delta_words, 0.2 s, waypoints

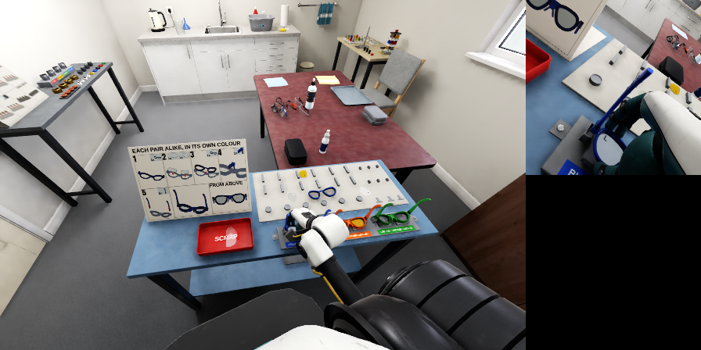R 111 672 351, -14 99 2, -24 -5 97, 39, tips 16 18 124, 24 73 125, 6 72 125, -10 43 56, -22 42 51. Base. Head -23 47. Camera 714, 0 73 68, 100 0 0

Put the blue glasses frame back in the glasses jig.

R down 5 tipleft 1 close 14t501518496i499490498m501492498r501499501l501499501 B501500499
